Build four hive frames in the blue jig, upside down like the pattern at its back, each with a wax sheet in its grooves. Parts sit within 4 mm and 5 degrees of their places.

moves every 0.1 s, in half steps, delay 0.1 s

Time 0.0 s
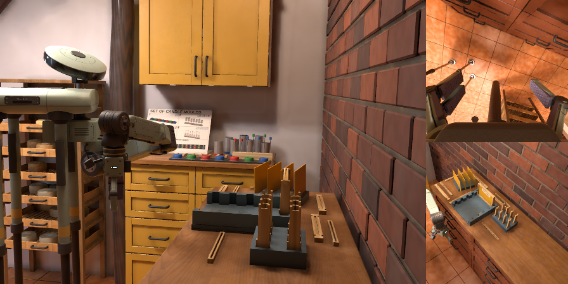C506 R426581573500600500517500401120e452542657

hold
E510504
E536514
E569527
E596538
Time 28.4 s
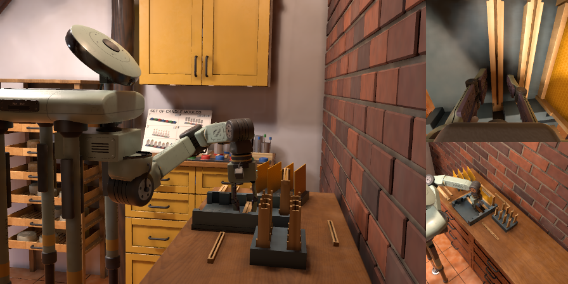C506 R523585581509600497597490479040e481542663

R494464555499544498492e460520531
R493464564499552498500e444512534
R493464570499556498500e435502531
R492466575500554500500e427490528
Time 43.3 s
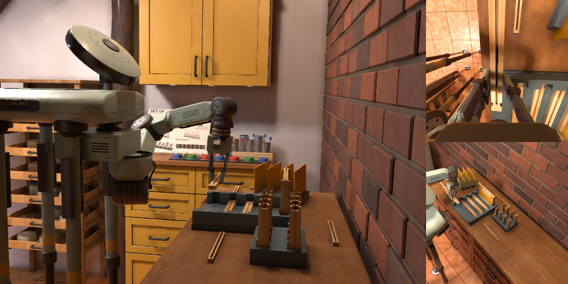C506 R501571624492600502598509483024e436535674

R485506385e589498488
R485506386e597500481
R486508395e591494474
R488512411e582496473
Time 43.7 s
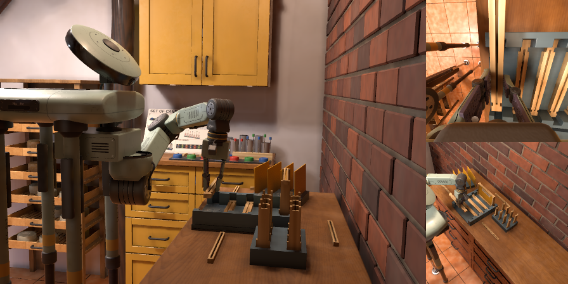C506 R497572599492600503598509483024e454533671

R492514435e571510479
R495514462e546512486
R498510482
R500502494
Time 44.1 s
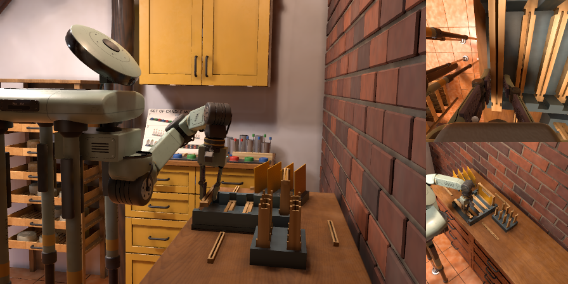C506 R495575585491600502598509483024e468534666

hold
hold
hold
R500502500
R501504502501500502500
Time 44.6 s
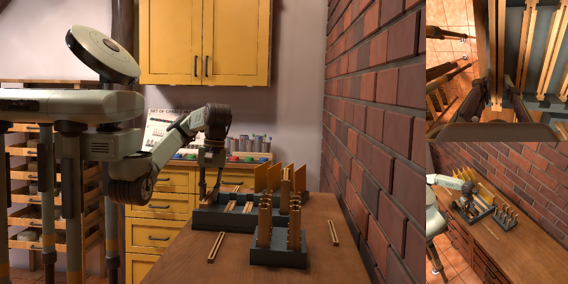C506 R495575584491600501598509483024e469534666

R503506501
R502508499
R500510500
R498512501
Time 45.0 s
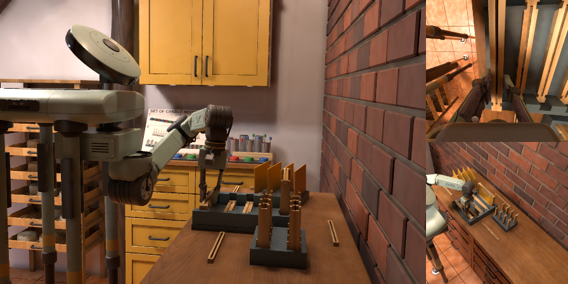C506 R496577584490600502598510483024e470534666

R500512500
R500512500
R500510500
R500510500
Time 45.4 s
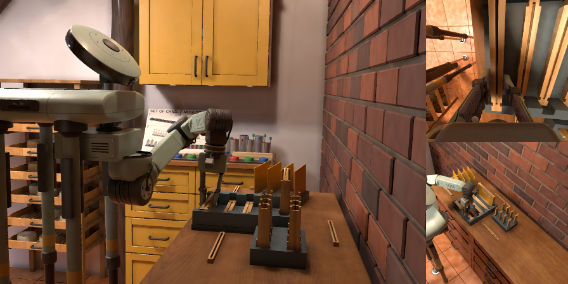C506 R495579584490600502598510483024e470535666

R500510500
R500510500
R500512500
R500512500
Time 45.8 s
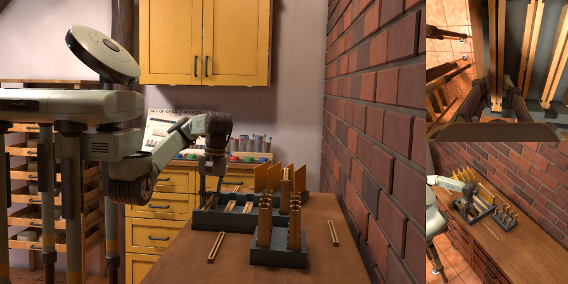C506 R495582584490600502598510483024e470536666

R500510500
R500510500
R500510500
R500510500
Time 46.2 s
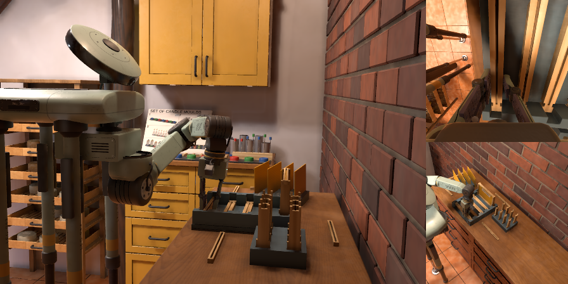C506 R495584584490600502598510483024e470537667

R500510500
R500510500
R500506500
R500502500
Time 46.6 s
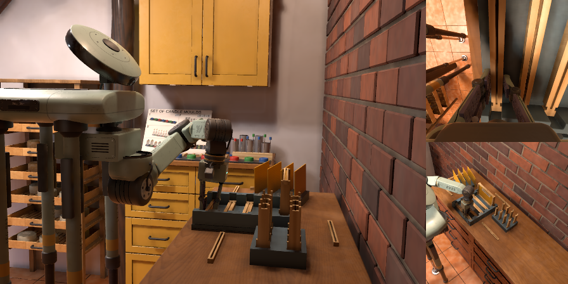C506 R495586584490600502598510483024e470538667

hold
hold
R500500500
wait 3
R500500500500500500516
hold
hold
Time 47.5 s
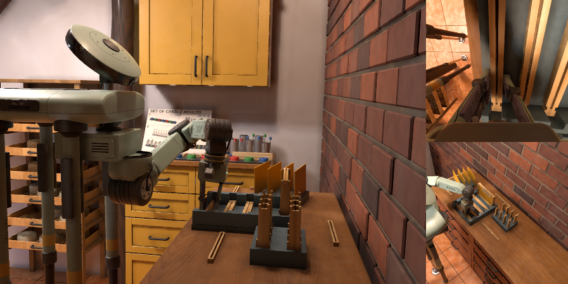C506 R495586584490600502598510483026e470538667

hold
hold
hold
R499494496
R497476484500504500500
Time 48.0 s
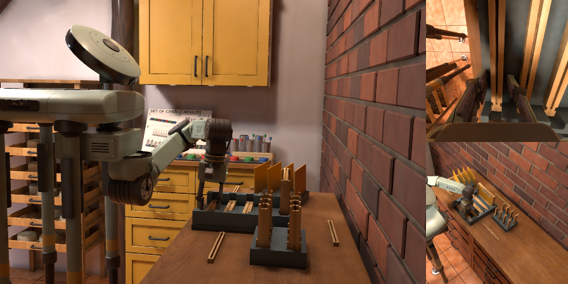C506 R495586584490600502598510483040e470538667

R499456466500512500500
R509440446499524498500
R518436432499536498484
R528442424499546498500
